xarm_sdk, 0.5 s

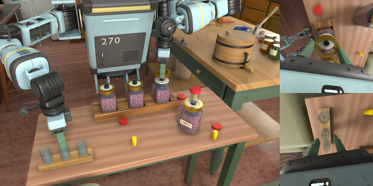R 593 -308 108, 0 -1 -100, -99 -14 0, 45. L 350 141 180, 1 -1 -100, 92 -39 1, 72. Base. Camera 1166 -198 627, -81 23 -54, 27 96 0
right.set_servo_cartesian([593.1, -308.0, 107.8, 179.9, -0.4, -81.9])
right.set_gripper_position(351)
left.set_servo_cartesian([349.9, 141.0, 180.5, 179.6, 0.2, 67.0])
left.set_gripper_position(558)
base.move(0.0, 0.0, 0.0)

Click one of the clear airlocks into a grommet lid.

right.set_servo_cartesian([594.8, -308.2, 87.7, 180.3, -0.7, -81.9])
left.set_servo_cartesian([350.0, 141.0, 169.4, 179.6, 0.2, 66.9])
left.set_gripper_position(471)
